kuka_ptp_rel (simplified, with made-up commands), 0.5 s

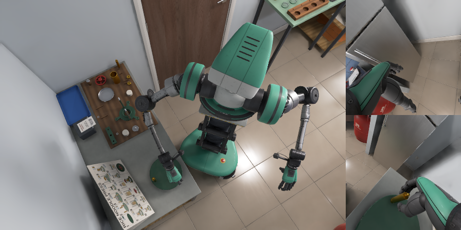R joints 40 52 -72 97 62 -35 -9, 435 -151 80, 0 -2 -100, 64 77 -2, 22, tips 14 28 124, 24 65 125, 7 65 124, -10 41 59, -22 41 52. L joints -61 34 34 126 41 -41 10, 234 441 119, -1 0 -100, -98 -17 1, 96, tips 15 12 123, 21 -106 124, 4 -106 125, -13 -107 122, -28 -104 102. Torso joints 439. Base. Camera 619 -23 1609, -35 -18 -92, -35 94 -5

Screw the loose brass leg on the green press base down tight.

R: PTP_REL {A1 7.05, A2 -11.53, A3 1.07, A4 -21.64, A5 33.34, A6 -27.04, A7 -68.12}
R: SET_middle({middle_x 0.0, middle_y -0.1, middle_z 1.0})
R: SET_little({little_x 0.3, little_y -0.6, little_z 2.1})
L: PTP_REL {A1 0.06, A2 0.03, A3 -0.03, A4 -0.02, A5 -0.03, A6 -0.05, A7 0.03}
